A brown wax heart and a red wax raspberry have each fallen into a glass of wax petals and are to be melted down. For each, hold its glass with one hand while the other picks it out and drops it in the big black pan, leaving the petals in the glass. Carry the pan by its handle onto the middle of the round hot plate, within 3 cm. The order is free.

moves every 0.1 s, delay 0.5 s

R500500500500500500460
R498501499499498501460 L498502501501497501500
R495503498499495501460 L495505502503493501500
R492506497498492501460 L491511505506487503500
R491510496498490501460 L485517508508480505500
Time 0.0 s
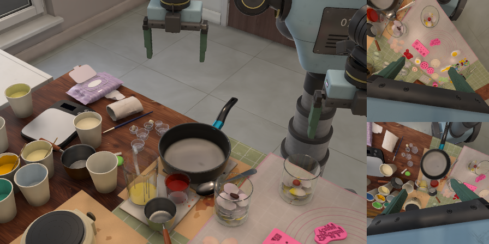C540 R496628459500600501599500487110e476576530 L574630394500600500599500487110e641587425

R492514496497488500471 L480521510511474506500
R492518496497486499500 L477523511513470506500
R493522495497485498500 L475525512514468507500e500519496
R495525492497483498500 L475526512514468508500e505519494
R499527490497481498500 L475526511515468510500e509523492
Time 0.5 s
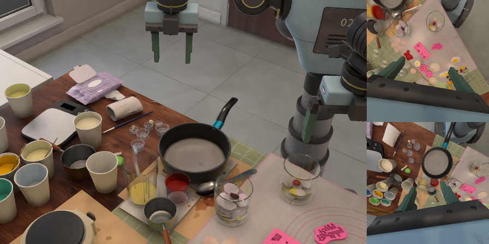C540 R493630458498600498600502496053e475578531 L571634395496600506600503503110e640589425

R503529489497479498500 L474526510517469511500e512526493
R507531486497477499500 L472527511518472514500
R511532484496475499500 L471527511518474517500
R516531481496473500500 L472528511518480522500
R521530480496471501500 L473527511517487527500
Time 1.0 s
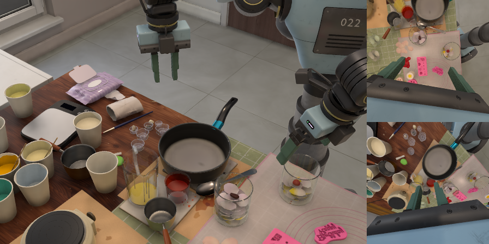C540 R490642454503600493597499525031e471588531 L558647401474594522581508558110e639600423

R525528478496469502500 L477530508514492526500
R527525477495468504500 L484534505510496521500
R528523478495467505500 L491531503506498513500
R530520478495466507500 L496522502502499506500
R529517478495465508500 L499512501500500502500
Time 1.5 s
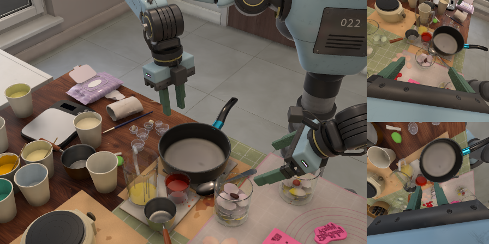C540 R498661445510599489570501572031e465607520 L541664408430564532542501591110e648626420

R528514479495465509500
R525512482495466511500 L500501500
R523509483495467512500
R520507484495469512500
R516505485495470513500
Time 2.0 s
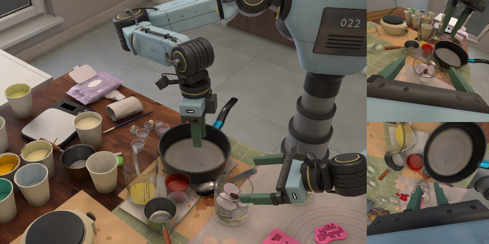C540 R512672433508599487519512598031e468633504 L536677410417544534538500592110e648645425

R512503487496472513500
R509502487496475513500
R507501488497478512500
R505500490497480510500
R503499491497484508500
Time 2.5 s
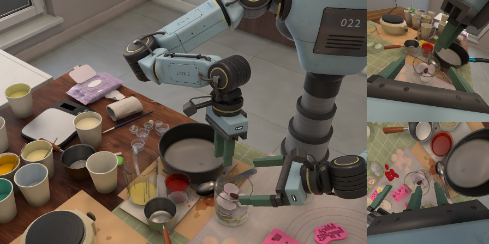C540 R524677424497598480455517587031e476645487 L536678410417544534538500592110e648646425

R501498492497487507500
R500498494498492505500
hold
hold
R500501500 L500501500
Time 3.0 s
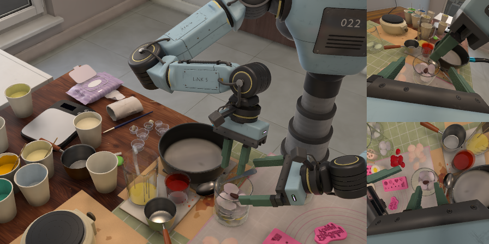C540 R529678417486594469417506556031e480646479 L536678410417544534538500592110e648646425

R500504499 L498506501501500502500
R501508497 L495512503502500503500
R502514496500501500500 L491520504502500505500
R501519495 L489525505502500507497
R501521495500501500500 L488529506503500506500
R500520496500501500500 L487527506502499505500
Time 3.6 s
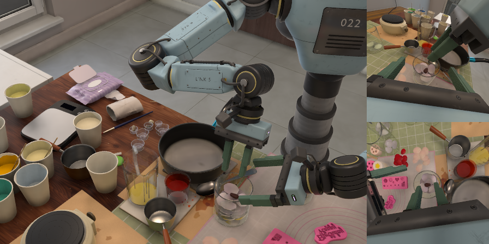C540 R529677415484593466413504550031e480645478 L536678410417544534538500592110e648646425

R500516497 L489522505501499503497
R500511499 L492515504501500501500
L496508502500500500497
R500501500 L499502501500500500500
L501500499500500500497
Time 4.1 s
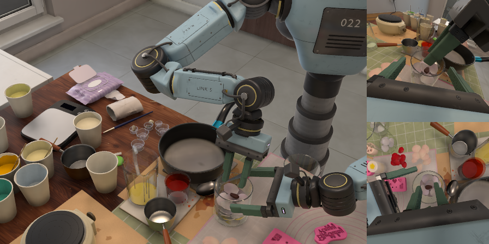C540 R529686413484593466414503551031e482649478 L532689412413534536539500592107e640655433

L500500499
hold
R500501500
R502504501
R503507502
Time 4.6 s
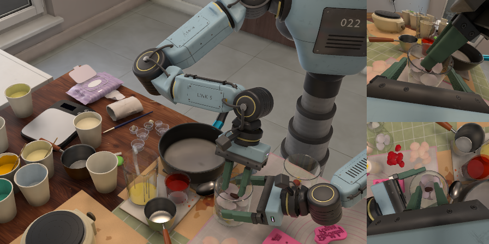C540 R529691412484593466414504551031e482650479 L528696414412531537538500592098e633658438

R503508501
R501507500
R500507500
R500506500
hold
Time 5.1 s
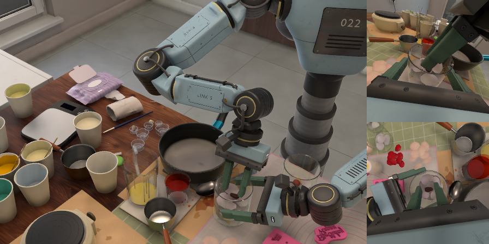C540 R530691412484593466414504551031e483651479 L528696413412531537538500592098e633658438

R500501500
hold
hold
R499502500
R499504500500500500490
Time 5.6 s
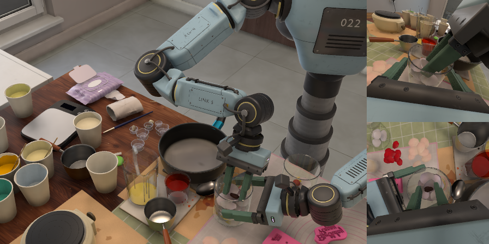C540 R530695413484593466414504551031e483652479 L528696413412531536538500592098e633658438

hold
hold
hold
hold
hold
R500500500500500500506 L500500499500500500496
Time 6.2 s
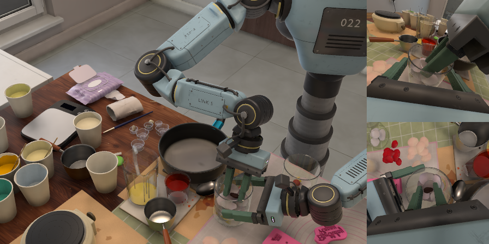C540 R530696413484593466414504551025e483652480 L528696413412531536538500592098e633658438

hold
L500500500500500500496
hold
L500500500500500500496
hold
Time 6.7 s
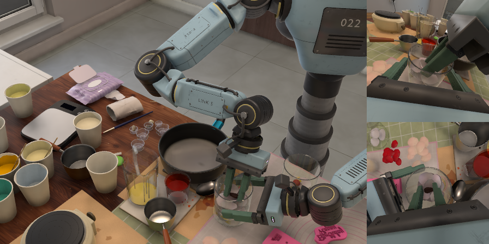C540 R530696413484593466414504551025e483652480 L528696413412531537538500592096e633658438

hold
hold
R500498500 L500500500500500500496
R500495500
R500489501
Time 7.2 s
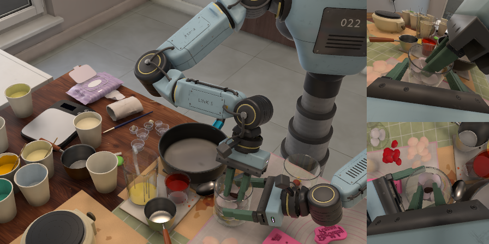C540 R530696413484593466414504551025e483652480 L528696413412531537538500592089e632657438

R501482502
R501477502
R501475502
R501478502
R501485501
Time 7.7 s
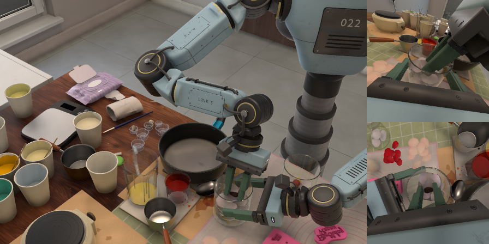C540 R530694413484593466414504551025e483652479 L528696413412531537538500592089e632657438

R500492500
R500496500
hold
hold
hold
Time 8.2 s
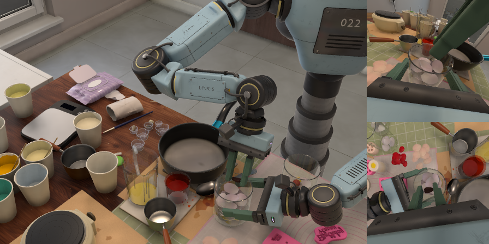C540 R531683414484593466414504551026e482648477 L528696413412531537538500592089e632657438

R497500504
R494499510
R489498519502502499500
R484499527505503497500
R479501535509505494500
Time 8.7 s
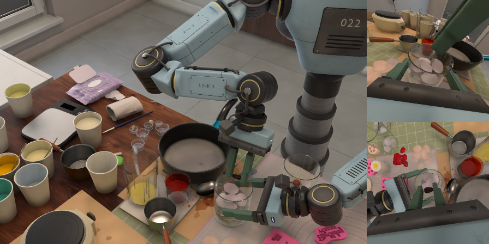C540 R531682414484593466414504551025e482647477 L528696413412531537538500592089e632657438

R477503541513507492500
R476505544515508491500
R477510543515508491500
R480521536512507493500
R484531528509505495500
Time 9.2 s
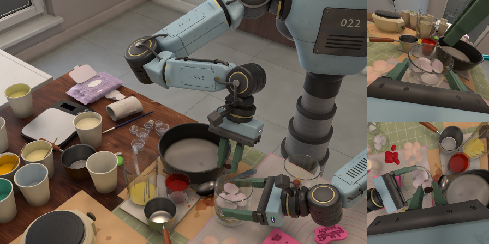C540 R523681426487596474417504556025e475643487 L528696413412531537538500592089e632657438

R490534518505503497500
R494532510
R497524505
R498515502500500500510
R499508501500500500507
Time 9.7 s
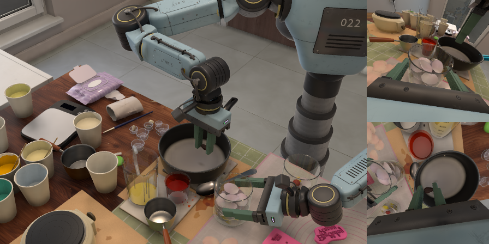C540 R512690447499600499425500567025e467631506 L528696413412531537538500592089e632657438

hold
hold
L500500500500500500521
hold
hold
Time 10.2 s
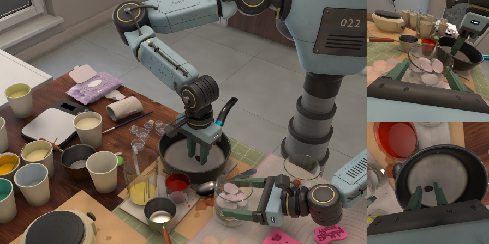C540 R510701450500600500426500567035e467632509 L528696413412531537538500592089e632657438

hold
hold
hold
R501494500 L501494499
R502487499 L502487499e511495491
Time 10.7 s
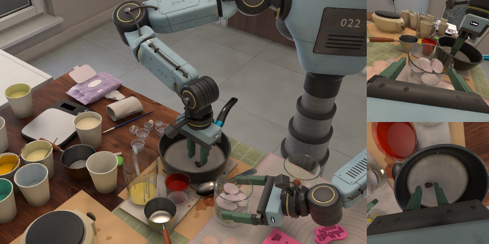C540 R510702450500600500426500567032e467632509 L528696413412531537538500592110e632657438

R504477498 L505476498
R508468498 L507468498
R516463496500501500500 L514466499
R526464493499503499500 L522469501500500499500
R536475490498506499500 L531480505499500498500
R544487487498507499500 L538492509499500498500
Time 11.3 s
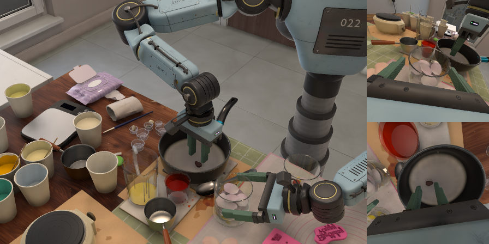C540 R511696449500600500426500567032e467630508 L529690413412531536538500592110e637656434

R548496486498507499500 L541498511499500498500e547496494
R549499486498506499500e524520452 L541499511499501497500
R548500486498505500500e523505451 L541499511499501497500
R547500486498504500500e525497451 L541501511499501497500
R548500486e526491452 L541500510499501497500
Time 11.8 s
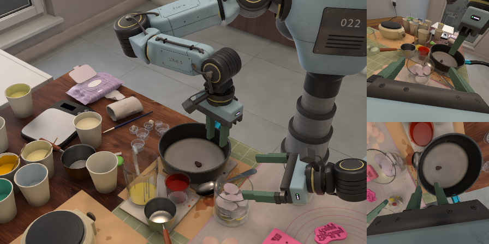C540 R524681446501600497431502572032e469635500 L540678414413534536538500593110e653652428

R547500487500502499500e529488454 L540500510499501497500
R543500488e530490461 L539500510499500497500
R536500490e527490469 L535500510499500498500
R525500493499500500500e520493479 L526500507499501498500
R515500496 L516501504
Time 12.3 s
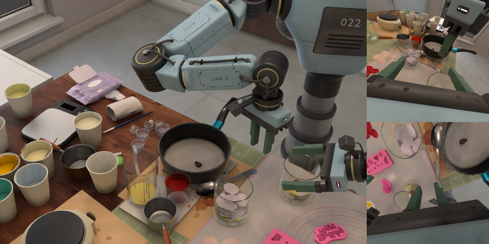C540 R551681438501600494438506578032e482643473 L563677420415539535538500593110e678649426

R507500498 L507500502
hold
R500500500
hold
R500500500500500500497
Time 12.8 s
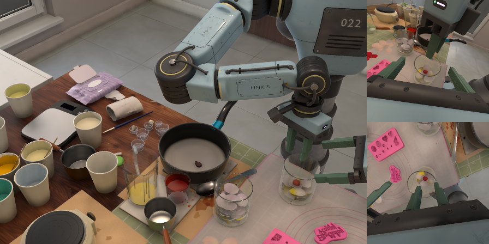C540 R570681433501600493439506579032e498638453 L582677425417544534538500592110e698645431

R501502499 L498504501501500502500
R502506498501500501497 L495509502502500504500
R502511497502500503500 L492514503503499508500
R503515497501500503500 L489519504504499510500
R503518497501500502500 L488522506505500511500
R501520498501500502500 L487522506504500510497
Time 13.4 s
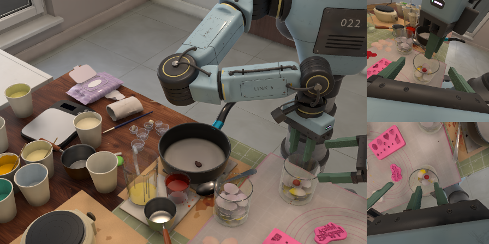C540 R571681432501600493439506579029e499639452 L582678425417543535539500592110e698646432

R500520499 L487522506503500508500
R501517499 L488521506503500507497
R500513499 L491516504502500504497
R500509500 L494511503
L497505501500500500497
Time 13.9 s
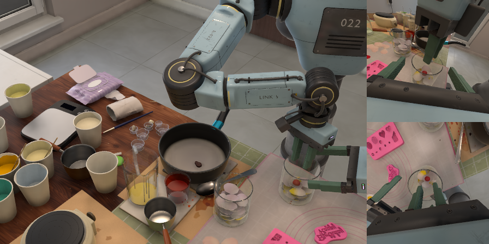C540 R572688431497600496439502579026e502642451 L577687427411526537538500592110e692662439

L499503500
L500500500500499500496
L500500500
L500500500500500500500
R500500500
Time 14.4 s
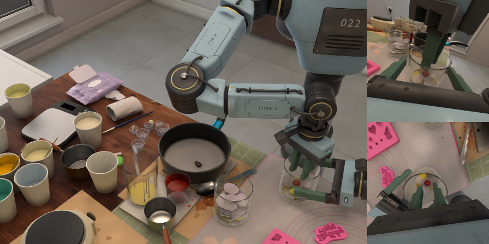C540 R572696430496600496439501579026e503645452 L572696430409517538539500592101e686669443

R500501500 L500500500500500500497
R500506500 L500500499
R500511500 L500500498500500500497
R500513499
R501512499 L500500500500500500497
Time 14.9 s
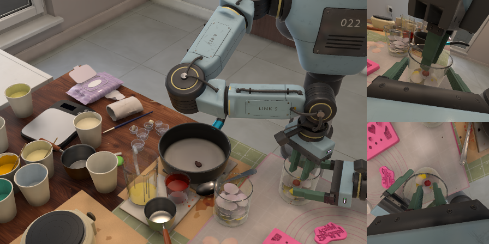C540 R573696431496600496439501579026e503645452 L572696430409517538538500592097e686670443

R501510500
R500508500 L500500500500500500497
hold
R500502500
R500500500500500500497
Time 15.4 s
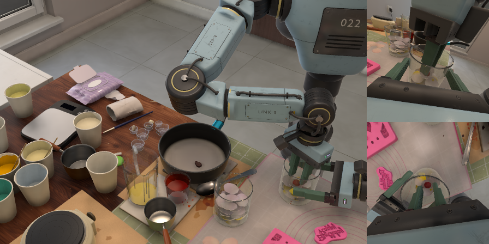C540 R573700430496600496439501579026e503647453 L572696429409517538538500592091e686670443

R500500500
R500500500500500500497
hold
R500500500500500500497
hold
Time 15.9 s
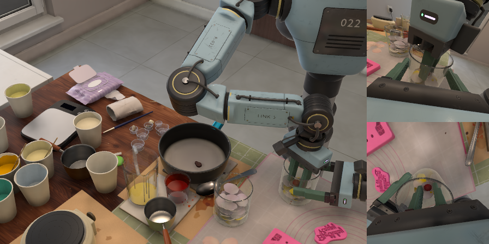C540 R573703430496600496439501579026e503648454 L572696429409517538538500592089e686670443

R500500500500500500497
hold
R500499500500500500497
R500495500
R500489500
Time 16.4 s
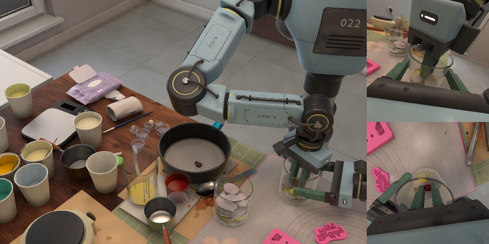C540 R573703430496600496439501579017e503648454 L572696429409517538538500592089e686670443

R500480500
R500471500
R500466501
R501465501e500477490
R501473501e499476491
R500482500e500482494
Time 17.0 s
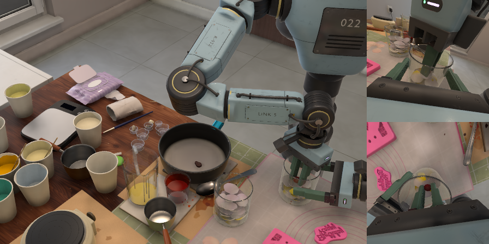C540 R573698430496600496439501579017e503646453 L572696429409517538538500592089e686670443

R500492500e500491497
hold
hold
R500500500
R499500501500500500496 L500500500500500500496
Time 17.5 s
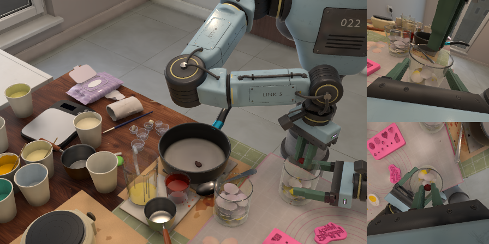C540 R573683431496600495439501579017e503637449 L572696429409517538538500592089e686670443

R495499503
R489499505
R479499509
R470499514500499500500
R462500519501497499500
R457501521502496499500
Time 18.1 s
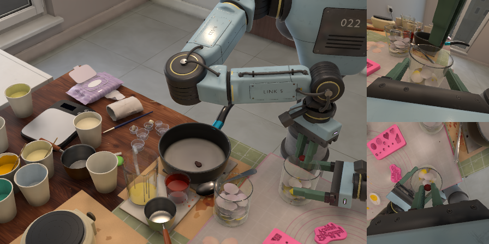C540 R573682431496600496439501579016e502635449 L572696429409517538538500592089e686670443

R455501522502496500500
R455501522501496500500
R455501522501496499500
R455501522502496499500
R455503522502496499500
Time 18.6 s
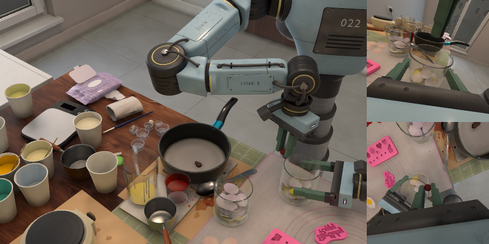C540 R560681437497600496437501578016e490633459 L572696429409517538538500592089e686670443

R456507522501496499500
R462518519501497500500
R469530515501498500500
R479535509
R488534505
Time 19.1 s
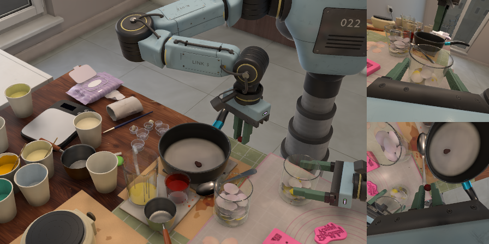C540 R535682449499600498431500573016e471627487 L572696429409517538538500592089e686670443

R494526503
R497516502500500500538
R498508501
hold
hold
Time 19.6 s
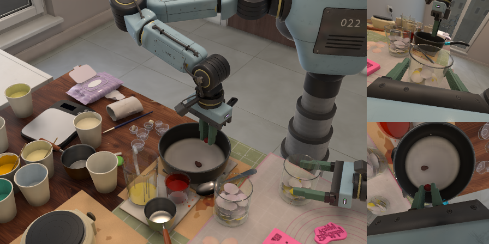C540 R516694458500600500428500569016e465621510 L572696429409517538538500592089e686670443

hold
hold
L500500500500500500521
hold
hold
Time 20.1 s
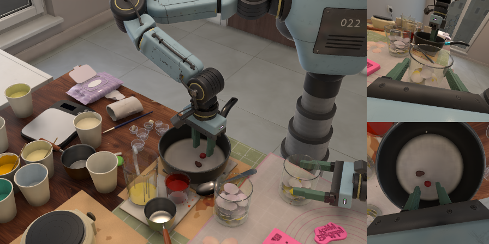C540 R514702459500600500428500569046e465623510 L572696429409517538538500592089e686670443

hold
hold
hold
R500499500 L500499500
R500495500e500494498 L500495500e500493498
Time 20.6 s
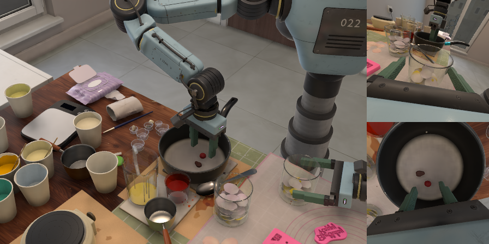C540 R514702459500600500428500569054e465623510 L572696429409517538538500592110e686670443

R500489500e500488498 L500490500e500487498
R500485500e500484499 L500485500e499483500
R500481500e500481500 L500481500e500480501
R500477500e500478500 L500476500e500478500
R500472500e500476501 L500472500e502476498
R500475500e500478501 L500475500e501478499
R501479500e500480500 L500479500e500480500
R501481500e500480499 L500480500e500480500
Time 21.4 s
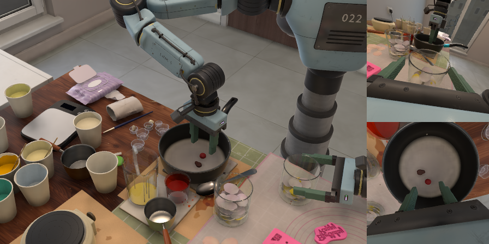C540 R514697459500600500428500569054e465618510 L572692429409517538538500592110e686665443

R500480500e500480500 L500479500e500479500
R500479500e500479500 L500479500e500479500
R500480500e500479500 L500481500e499480500
R500480500e500480500 L500481500e500480500
R500481500e500480500 L500481500e500480500
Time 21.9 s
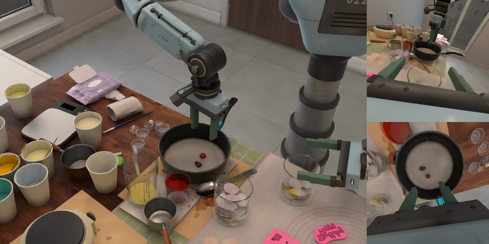C540 R514683459500600500428500569054e465603510 L572677429409517537538500592110e687650442

R500480500e500480500 L500480500e500480500
R500480500e500480500 L500480500e500480500
R500480500e500480500 L500480500e500480500
R500481500e500480499 L500481500e500480500
R500481500e500481500 L500480500e500481500
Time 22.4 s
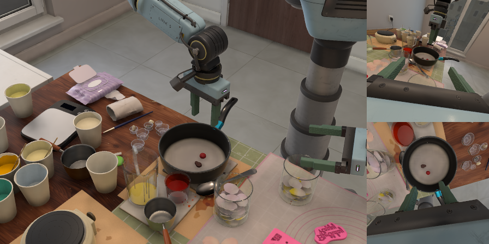C540 R514673459500600500428500569054e465594510 L572667429409517538538500592110e686641442

R500481500e500481500 L500480500e500481500
R500481500e500481500 L500481500e500481500
R500481500e500481500 L500482500e499481501
R500483500e500481499 L500483500e498481501
R500487500e500483498 L500487500e498483502
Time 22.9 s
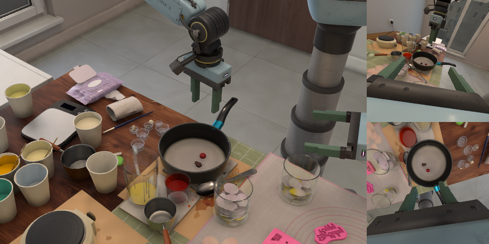C540 R514662459500600500428500569054e465583510 L572656429409517538538500592110e686630442

R500492500e500489499 L500492500e499490501
hold
hold
hold
hold
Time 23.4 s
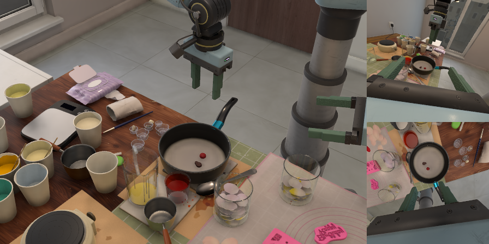C540 R514651459500600500428500569054e465573510 L572645429409517538538500592110e686619443

R500500500
R501504501499499501500
R502510504498497502500
R503519507496496503500
R504526509494495504500
R506533513494494505500
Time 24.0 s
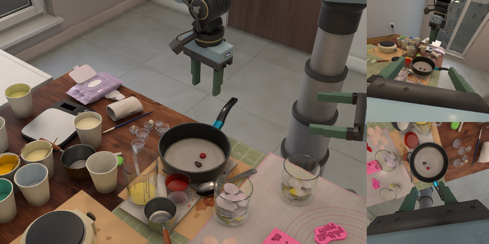C540 R514650459500600500428500569054e465570510 L572644429409517538538500592110e686617443

R508537516493493506500
R510538520493493506500
R511537523493493506500
R513534525494494505500
R514530527495496503500
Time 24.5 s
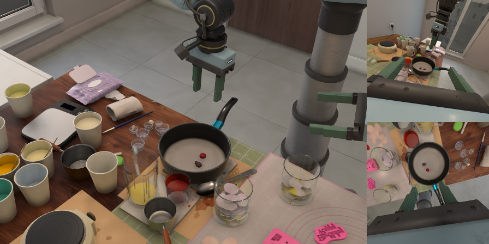C540 R516657462496600494424501565054e466573509 L572644429409517538538500592110e686617443

R514524526497497502500
R513517523
R509510518499499501500
R506506512
hold
